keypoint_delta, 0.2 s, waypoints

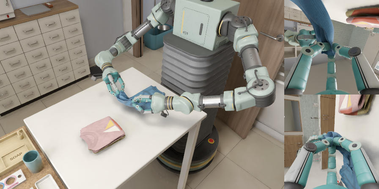R -120 685 826, 40 26 -88, 26 89 38, 2, tips 0 -6 148, 9 6 147, -8 6 147. L -32 685 750, -91 27 31, -8 63 -77, 3, tips 0 8 147, 9 -6 146, -7 -5 148. Base. Camera 1642, 0 65 76, 100 0 0

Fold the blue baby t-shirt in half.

R499500500505498503502491499t500515492i485490490m517488489 L500500500496513480504477526t500474483i469518475m533520470 B500500500
